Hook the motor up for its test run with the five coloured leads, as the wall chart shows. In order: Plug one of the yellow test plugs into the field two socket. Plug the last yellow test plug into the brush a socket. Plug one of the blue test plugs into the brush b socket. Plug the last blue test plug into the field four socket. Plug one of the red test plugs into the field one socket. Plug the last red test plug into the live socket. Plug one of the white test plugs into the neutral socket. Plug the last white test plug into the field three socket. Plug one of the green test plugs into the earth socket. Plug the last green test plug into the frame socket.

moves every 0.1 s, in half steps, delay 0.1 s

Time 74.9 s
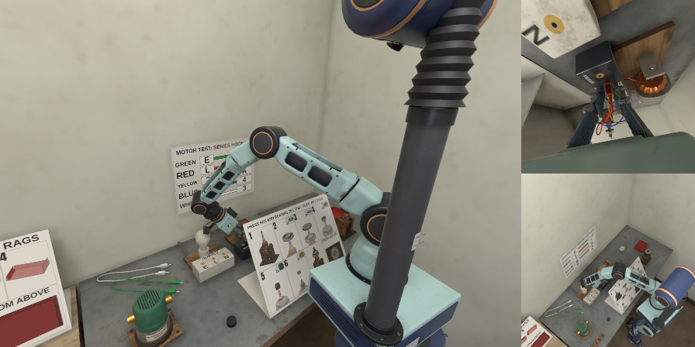C520 R489651460558575533451500587029e507537414

R498498500
R483480491
R468454483
R464426483498498502500
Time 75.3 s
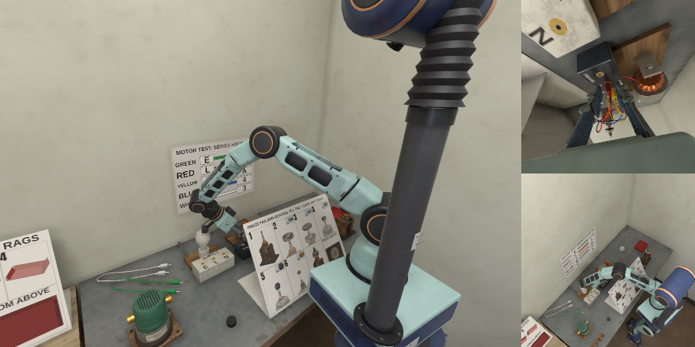C520 R485646458558575533451500587029e507536413

R473406492497492504500
R497402510495484505500
R521408525491478507500
R542420543489476506500
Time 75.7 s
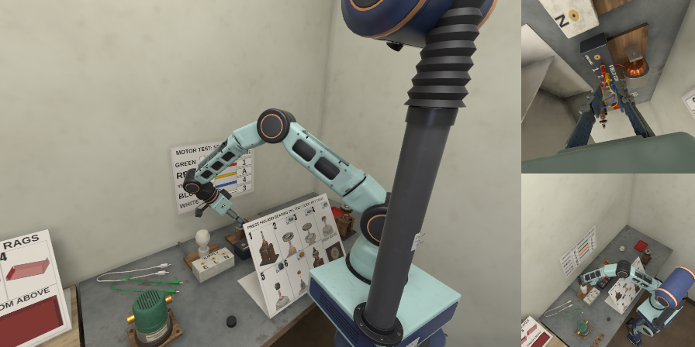C520 R484625460551578536441501581029e516520410

R557432551491478507500
R562446558491480505500
R565456564493482505500
R569468567493486505500
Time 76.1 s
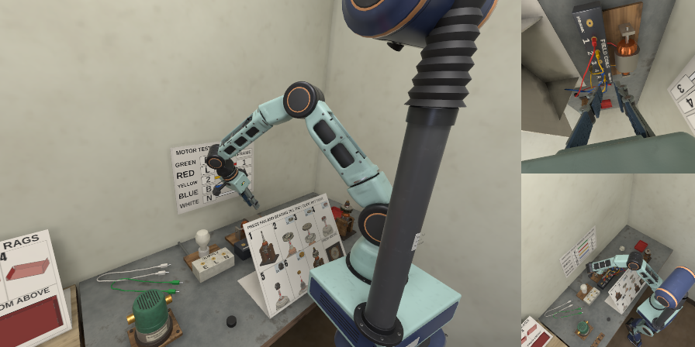C520 R497613472541583538429503570029e533506411

R573474567495488503500
R573486567495486503500
R573498565495486503500
R578512562497486504500
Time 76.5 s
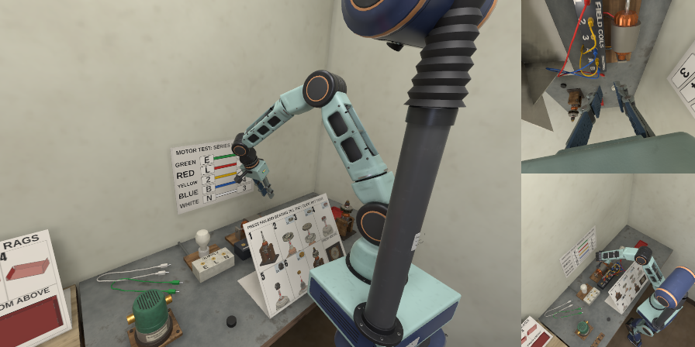C520 R513609487534586538422504562029e545501413

R578522558497484504500
R575538551493482505500
R569552540491480509500
R567568528488480510500
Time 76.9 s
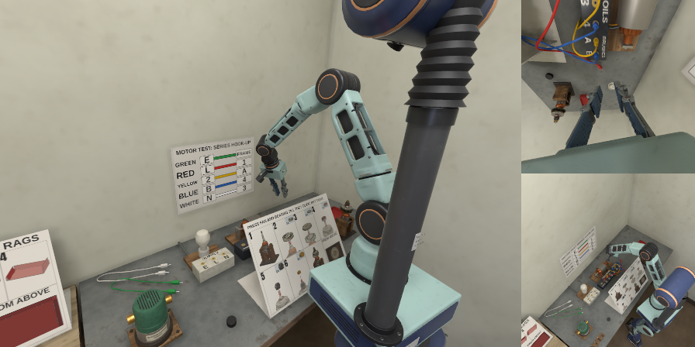C520 R530617499525589538414503551029e555500418

R562580517488480510500
R547586509491482509500
R532582505493486507500
R520570503495492503500
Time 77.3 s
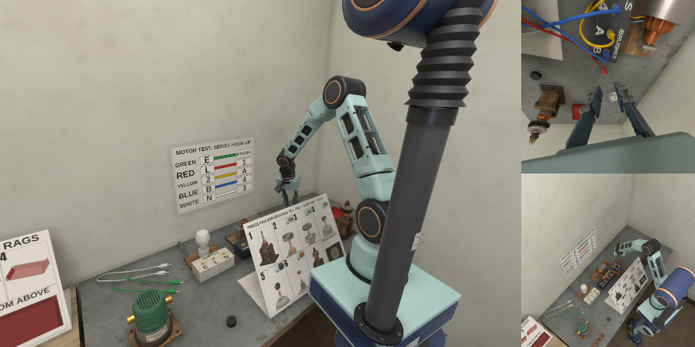C520 R541636501514593533408501539029e561505427

R516554504498496502500
R506530503
hold
hold
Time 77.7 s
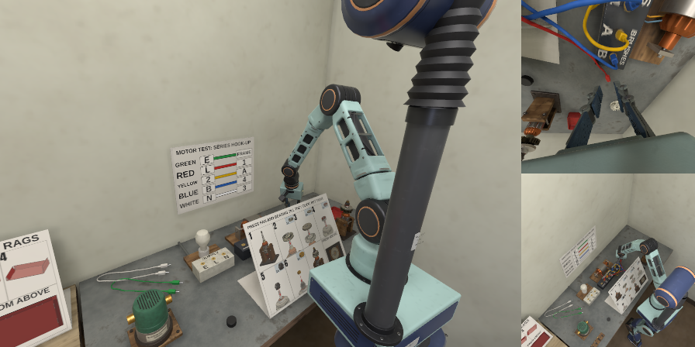C520 R543643502513594532407500537029e560509432

hold
R504518511
R511538520500498500500
R511550522
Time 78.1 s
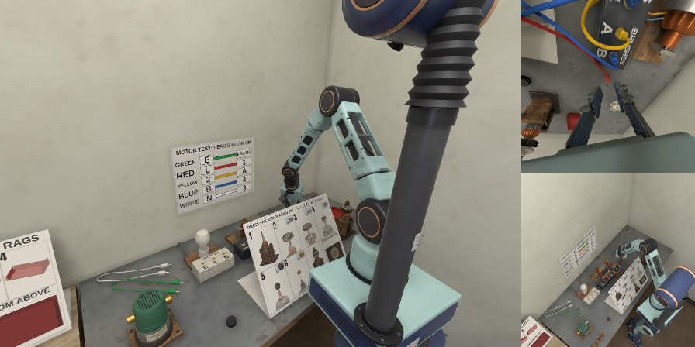C520 R544647504513594532407500536029e559512434

R509550520502498500500
R506550517
R502548514
R503538510
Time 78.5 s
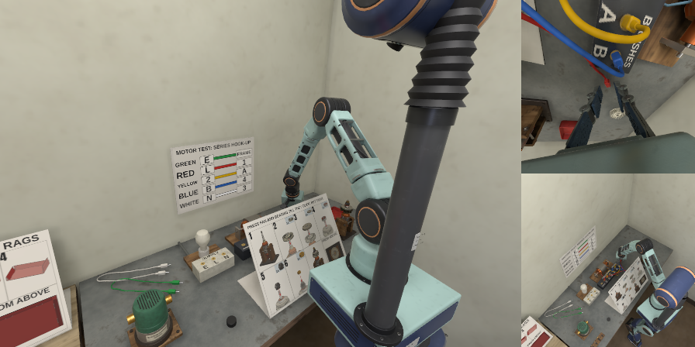C520 R545659508513594533407500536029e556520441

R501524504
R502510502
R500502502
hold
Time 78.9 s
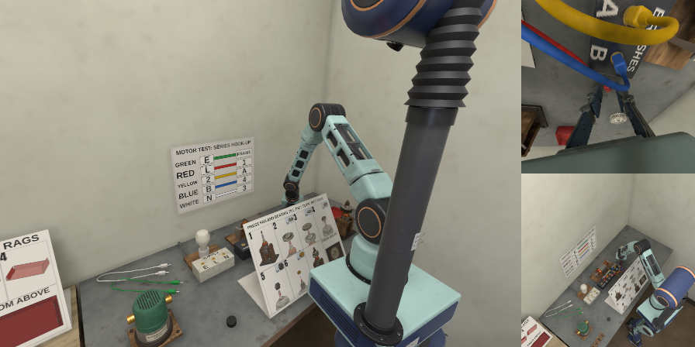C520 R545662509513593533407500536029e554522442

hold
R500500500500500500471
hold
hold
hold
